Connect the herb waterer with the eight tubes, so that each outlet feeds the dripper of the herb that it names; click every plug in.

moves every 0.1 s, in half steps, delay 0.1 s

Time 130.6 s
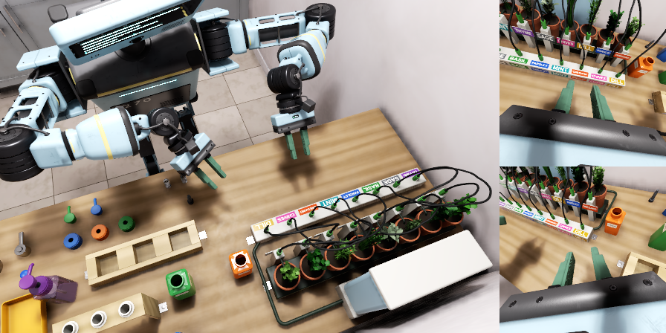C562 R487697338561567458443500418030e381648332 L542699359524567430405501468030e563670466

done
